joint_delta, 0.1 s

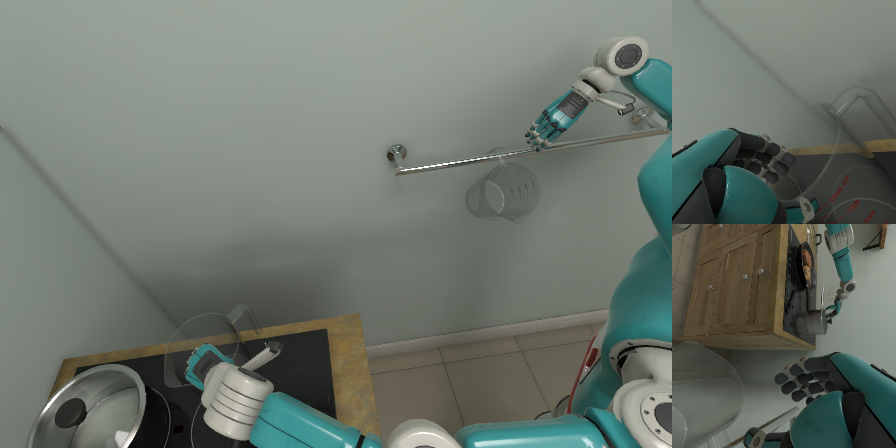R joints 93 92 -58 101 125 -89 -73, 279 -289 248, 38 -6 -92, 11 99 -1, 36, tips 10 8 82, 14 53 82, 3 53 83, -8 54 80, -18 56 72. L joints 84 49 -63 38 91 -45 -15, 506 348 155, 30 -12 -95, -95 -7 -29, 25, tips 10 -14 82, 14 -48 83, 3 -48 83, -8 -49 80, -19 -51 72. Torso joints 427. Camera 185 382 687, 48 -49 -73, -78 -62 -10

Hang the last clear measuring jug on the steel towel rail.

Rt500500500i500501500m500500500r500500500l500500500 L462498512498512528482492t500495500i500503500m500505500r500505500l501503500
